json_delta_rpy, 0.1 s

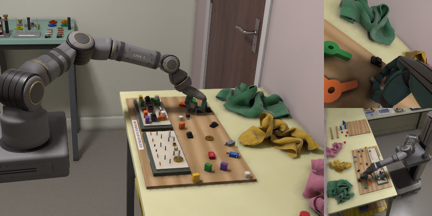R 640 179 7, 0 0 -100, 94 -35 0, 0, tips 15 32 90, 16 46 91, 5 37 56. Base. Camera 169 -1134 676, 23 88 -43, 97 -23 4

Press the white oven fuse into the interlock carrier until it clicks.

{"arm": {"position": {"x": -0.2, "y": -0.2, "z": 1.3}}}
